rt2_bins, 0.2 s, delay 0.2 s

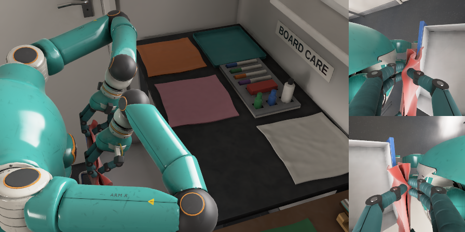R 230 -70 896, -50 0 -87, -87 -2 50, 1, tips 0 -8 143, 12 10 146, -12 11 146. L 232 85 896, -50 0 -86, 86 1 -50, 3, tips 0 8 142, 12 -11 146, -12 -12 146. Base. Camera 263 -681 1622, 21 70 -68, 96 -29 -1

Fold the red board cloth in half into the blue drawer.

0 128 128 128 128 128 128 255 128 128 128 128 128 128 128 128 128 128 128 128 128 128 128 255 128 128 128 128 128 128 128 128 128 128 128 128
